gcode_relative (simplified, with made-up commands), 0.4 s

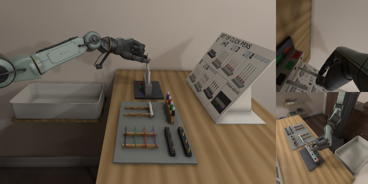R 775 275 970, 86 -37 -35, 42 90 9, 0, tips 20 42 149, 22 68 150, 8 53 81, -13 50 72. Camera 544 -578 1225, 20 88 -43, 98 -21 3

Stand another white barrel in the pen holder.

G91 G1 X0.1 Y-0.2 Z-6.7 A-2.6 B-0.1 C0.0 S0.0
M100 (ring) 0.0 -1.0 1.1
